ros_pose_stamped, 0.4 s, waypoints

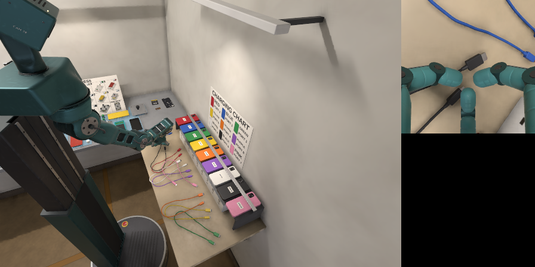R 239 477 35, -3 45 -89, 83 51 23, 16, tips 0 -16 137, 14 8 136, -14 8 136. Base. Camera 445 -524 1016, 5 74 -67, 100 -4 3
pose: {position: {x: 0.2392, y: 0.4766, z: 0.0350}, orientation: {x: -0.451, y: -0.862, z: -0.198, w: 0.123}}
gripper: {position: 0.0156}
thumb: {thumb_x: 0.0000, thumb_y: -0.0164, thumb_z: 0.1368}
index: {index_x: 0.0136, index_y: 0.0079, index_z: 0.1362}
middle: {middle_x: -0.0140, middle_y: 0.0081, middle_z: 0.1364}
base: {forward: 0.0000, left: 0.0000, turn_left: 0.000}

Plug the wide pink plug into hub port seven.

pose: {position: {x: 0.2392, y: 0.4766, z: 0.0350}, orientation: {x: -0.453, y: -0.861, z: -0.197, w: 0.123}}
gripper: {position: 0.0155}
thumb: {thumb_x: 0.0000, thumb_y: -0.0168, thumb_z: 0.1359}
index: {index_x: 0.0140, index_y: 0.0078, index_z: 0.1364}
middle: {middle_x: -0.0136, middle_y: 0.0078, middle_z: 0.1361}
